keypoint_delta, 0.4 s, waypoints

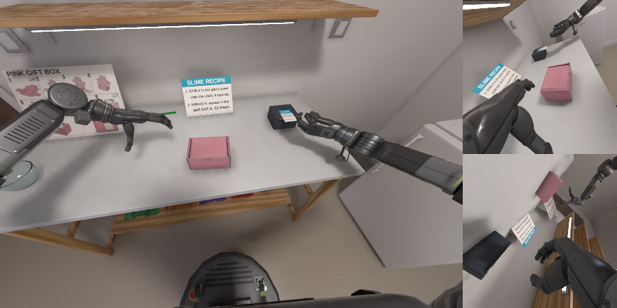R 306 379 519, -16 -1 99, -99 4 -16, 30, tips 15 24 124, 23 69 125, 6 69 125, -10 40 66, -22 39 60. L -283 390 393, 23 97 -10, -79 13 -60, 96, tips 14 33 109, 21 -126 110, 4 -127 111, -12 -127 108, -30 -123 86. Base. Head -4 45. Camera 1334, 0 77 64, 100 -1 0

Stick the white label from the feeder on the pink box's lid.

R494517502496478500502529501t500500500i500500500m500500500r500500500l500500500 L499500500503499498501499501t500500500i500500500r500500499l500501500 B500500500 E500500
